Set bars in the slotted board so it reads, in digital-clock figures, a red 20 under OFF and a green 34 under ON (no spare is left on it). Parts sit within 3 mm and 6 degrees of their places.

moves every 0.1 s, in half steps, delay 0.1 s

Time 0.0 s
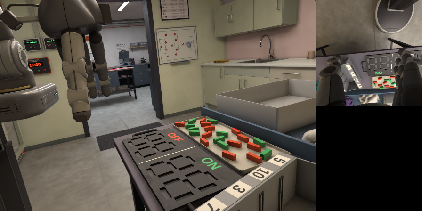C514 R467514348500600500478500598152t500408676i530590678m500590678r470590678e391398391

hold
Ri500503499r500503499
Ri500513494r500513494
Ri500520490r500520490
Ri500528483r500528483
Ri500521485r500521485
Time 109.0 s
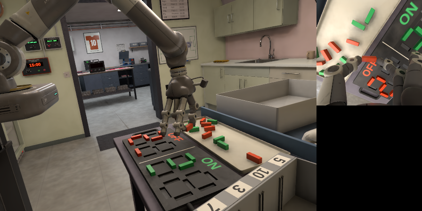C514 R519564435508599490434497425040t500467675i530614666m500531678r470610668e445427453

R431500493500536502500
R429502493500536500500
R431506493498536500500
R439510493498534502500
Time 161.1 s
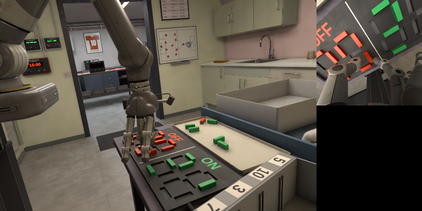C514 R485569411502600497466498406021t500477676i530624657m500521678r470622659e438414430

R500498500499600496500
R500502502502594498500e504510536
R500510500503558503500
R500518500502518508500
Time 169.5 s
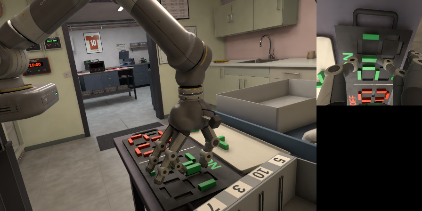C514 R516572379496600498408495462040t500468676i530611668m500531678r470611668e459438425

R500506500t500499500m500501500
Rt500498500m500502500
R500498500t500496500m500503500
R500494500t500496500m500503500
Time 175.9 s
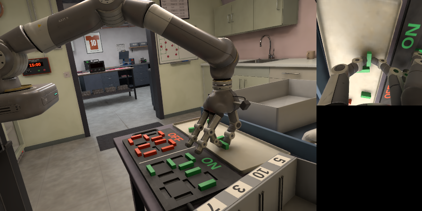C514 R547575416497600499409497460009t500482676i530615664m500515678r470613667e467457440

R488458484i500494504
R477448468t500503499m500495498
R459458444500502500500i500498501
R444476424
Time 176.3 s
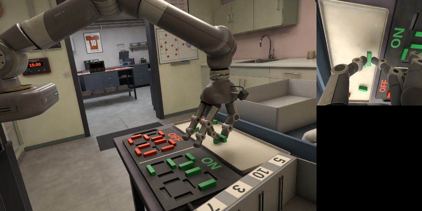C514 R543566411497600499409497460010t500482676i530609669m500515678r470612668e464450440

R439492417i500501499
R438498415500502502500
R438500415e484466456
R439500417500502500500
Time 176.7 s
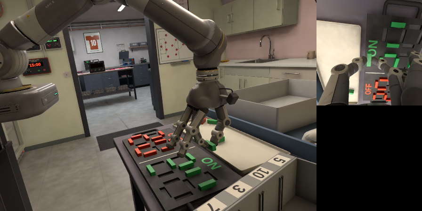C514 R530564392497600499408497461010t500482676i530609668m500515678r470612668e460440433

R439500417
R439502419
R448510430498502502500
R456518442
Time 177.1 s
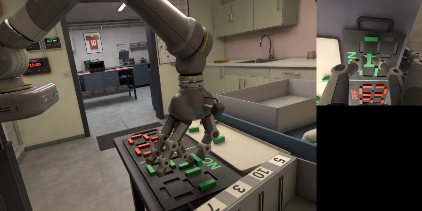C514 R516564374497600499408497462010t500482676i530609668m500515678r470612668e457434423

R474522467
R489522486
R497514497
R500506500
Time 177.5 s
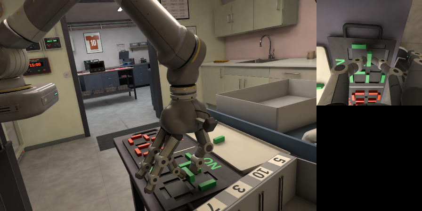C514 R511569368497600499407496462010t500482676i530609668m500515678r470612668e457435418

hold
hold
R500502500
hold
hold
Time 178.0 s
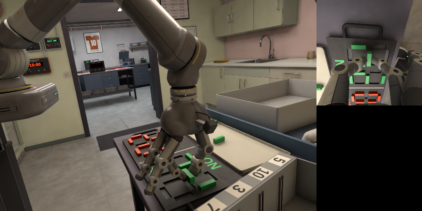C514 R511570368497600498407496462010t500482676i530609668m500515678r470612668e458436418

hold
R500508500
R500516500
R500516500
R502510500t500502499i500501500m500496499r500504497
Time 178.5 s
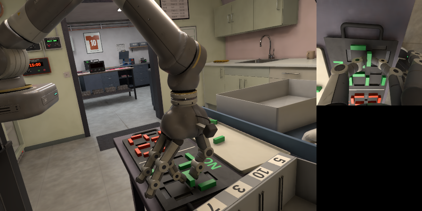C514 R511572368496600498407496462010t500482676i530609668m500515678r470612668e458437418

R500508500t500501500i500501500m500499500r500501499
R500506500t500499500i500499500m500501500r500501500
Rt500498500m500502500
R500498500t500496500m500503500r500501499
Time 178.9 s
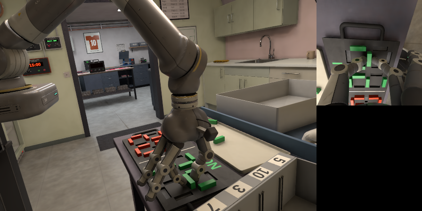C514 R512573368497600498407496462012t500481676i530609668m500516679r470611668e459438417

R498482498i500501500r500500501
R498468498t500498500i500505497m500503500r500503498
R498476500i500509494r500508494
R498492502i500511492r500507495
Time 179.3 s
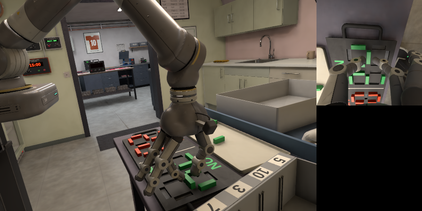C514 R511569368497600498407497462018t500478676i530612667m500519679r470613667e458436418

Ri500510493
R500500500i500507495r500506495
Rt500504500i500504497m500495500r500507494
R500502500t500505500m500494500
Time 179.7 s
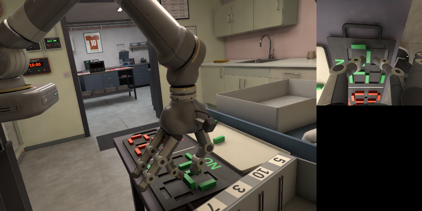C514 R511569368497600498407496462018t500478676i530624658m500520679r470621661e457435418

Rt500505500m500494500
R500504500t500505500m500494499r500501499
R500504500t500505500m500494499
R500504500t500505500m500494500
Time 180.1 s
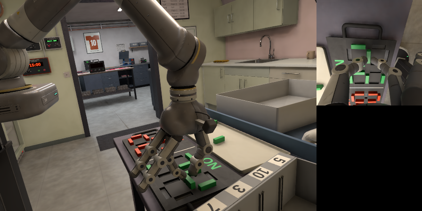C514 R511570368497600498407496462005t500484676i530624657m500512678r470625657e457436418

R500504500t500505500m500495500
R500506500t500505500
R500508500t500504499m500495498r500499501
R500512500t500506498i500497503m500491496r500496503
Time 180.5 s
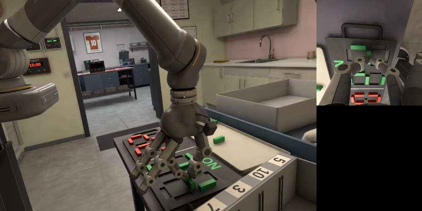C514 R511571368497600498407496462000t500488676i530624657m500509679r470625657e458436418

R498516500i500495504r500495505
R498518500i500494505r500494505
R500518500i500495504r500493506
R500518500i500494505
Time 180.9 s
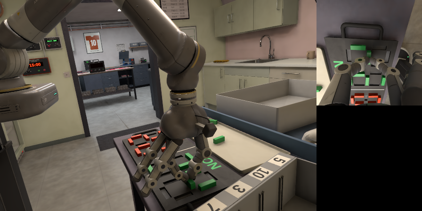C514 R511572368497600498407497462000t500489676i530619662m500509678r470619662e458437418

hold
R498504500t500501499i500499500m500495498r500501499
R498494500t500495499i500506495m500503499r500505496
R500494500t500492500i500510492m500508500r500509492
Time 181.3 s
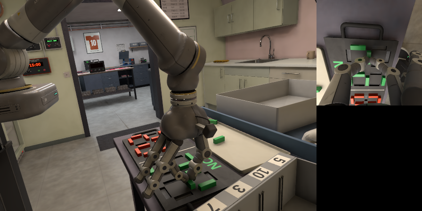C514 R511572368497600498407496462000t500488676i530615665m500509678r470615665e458437418

Rt500492500i500509493m500509500r500509492
R500498500r500505496
Rr500505496
R500496500r500505496
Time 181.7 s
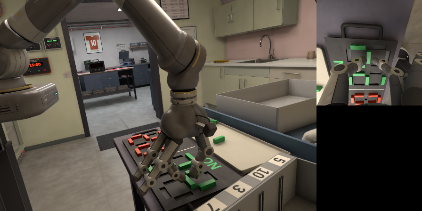C514 R511571368497600498407496462013t500481676i530624658m500517678r470621660e458437418

R500486500
R501476504500498500500t500499500m500501500
R510478516500488500500
R519484531500476500500
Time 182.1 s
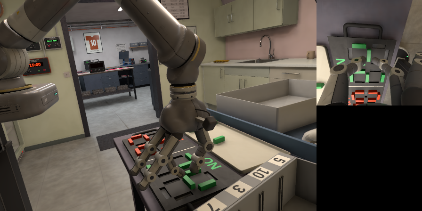C514 R512567368497600498408496461015t500480676i530624658m500518678r470624657e457435419

R525490540500468500500
R526494543500466500500
R526498545500464500500
R527500547500462500500
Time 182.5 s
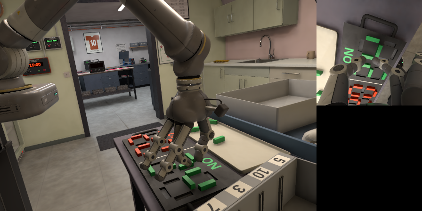C514 R517565377497600498420496439016t500479676i530624658m500518678r470625657e456433421

R526500545500464500500
R526500545502464500500
R528500545502464500500
R529500547500464500500
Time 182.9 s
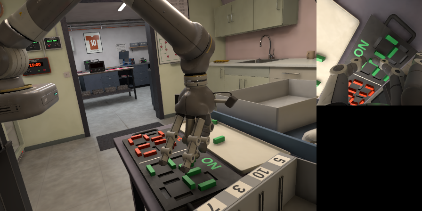C514 R523565388498600497441497419016t500479676i530624658m500518678r470625657e456434424

R527500547500462500500
R526500545500464500500e500502502
R526500543500464500500e502504502
R526500543502464500500
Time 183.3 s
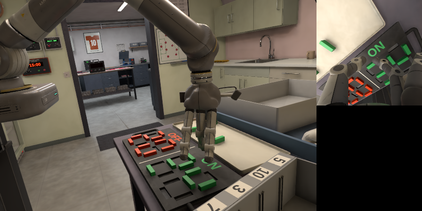C514 R529565398499600496466496406016t500479676i530624658m500518678r470625657e457435426

R527500547502464500500
R526500545500464500500
R528500545500464500500
R526500545500464500500
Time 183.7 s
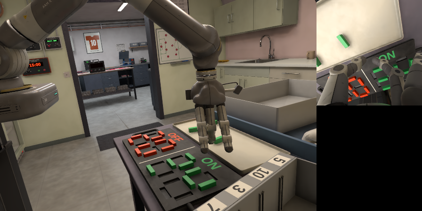C514 R535566408499600496494496400016t500479676i530624658m500518678r470625657e458437428

R526500545500464498500
R527500547502462498500
R528502545500462500500
R528504543500464500500
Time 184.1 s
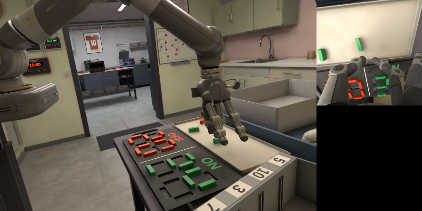C514 R541566418501600497523497403016t500479676i530624658m500518678r470625657e460440430

R523508540500468500500
R519510533502474500500
R513514522502482500500
R506516511500492500500
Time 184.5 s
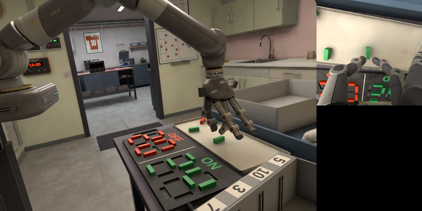C514 R547567426501600497545497411016t500479676i530624658m500518678r470625657e462444432

R501512504
R500506500
hold
hold
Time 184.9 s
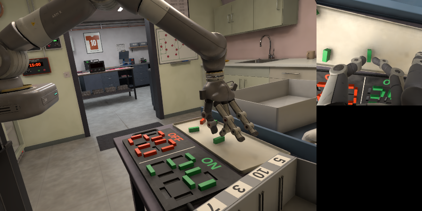C514 R547570427501600497547497412016t500479676i530624658m500518678r470625657e463447432

hold
R500518500
R500534498
R502530498
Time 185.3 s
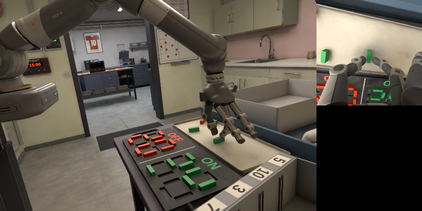C514 R547573427501600497546497412016t500479676i530624658m500518678r470625657e464447432

R502514500t500504500m500497500
R498504500m500496500
Rt500505500m500496500
R500498500t500499500m500500501
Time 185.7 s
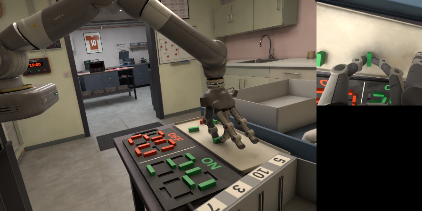C514 R547576427501600497546497412011t500482676i530624658m500516678r470625657e465450432

Rt500502499i500499500m500496498r500498502
Rt500503498i500496503m500494497r500494505
Rt500504499i500494505m500493498r500493506
R500498500i500497503m500495499r500493506
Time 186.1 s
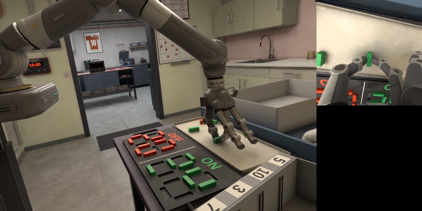C514 R547575427501600497546497412010t500482675i530617663m500515677r470621660e465450432

R500488500r500493506
R498476498i500501499r500495504
R487458488500502500500r500499501
R474446475500504500500i500499501
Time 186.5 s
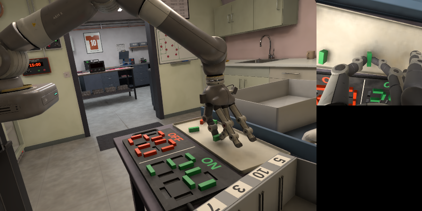C514 R546572427501600497546497411010t500482676i530615665m500515678r470614666e464448432

R451456455i500498501m500496498
R434476441500504500500t500503499i500499501r500501499
R428490434
R428496432500504502500i500499500
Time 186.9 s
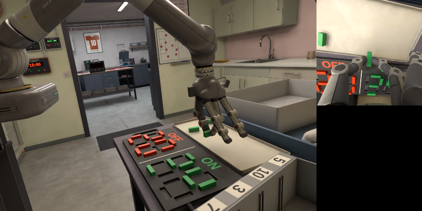C514 R535564416502600497544496410010t500483676i530615666m500516678r470614666e457435428

R428500432500504502500i500501499
R427500430500504502500
R426500432500504502500i500498501
R426500432500504500500
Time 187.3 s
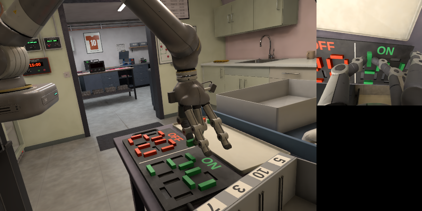C514 R519564401502600497541497409010t500483676i530615665m500516678r470613667e450426420

R426502432500504500500
R428504434498504502500i500498501
R438512444
R454520457500502502500
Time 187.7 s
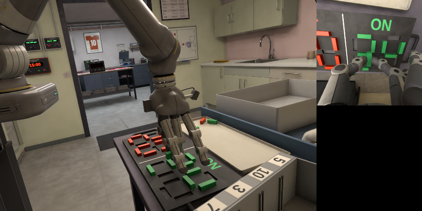C514 R502564386502600497538496408010t500483676i530611668m500516678r470613667e444420413

R474522473
R489520488e505508485
R498512498e504506491
R500506500
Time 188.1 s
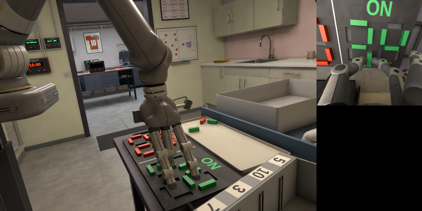C514 R497569381501600497538497408010t500483676i530610668m500516678r470613667e443420408

hold
hold
R500500502
hold
hold
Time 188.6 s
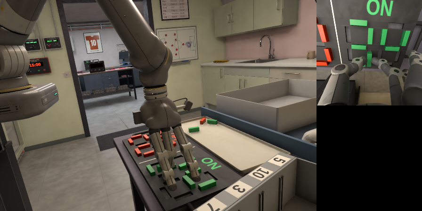C514 R497570381501600497538497408010t500483676i530610668m500516678r470613667e444421407

hold
R500508500498502498500
R500516502
R500516502
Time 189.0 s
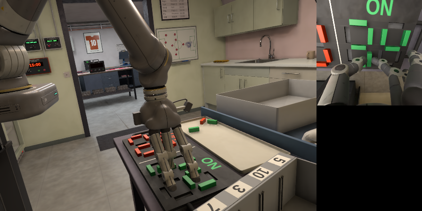C514 R497571381501600496537496407010t500483676i530610668m500516678r470613667e444421408

R500512500t500502499m500497499r500503498
R500508498t500501500m500499500r500501499
R500506500t500499500m500501500r500499500
Rt500498500m500502500r500499501
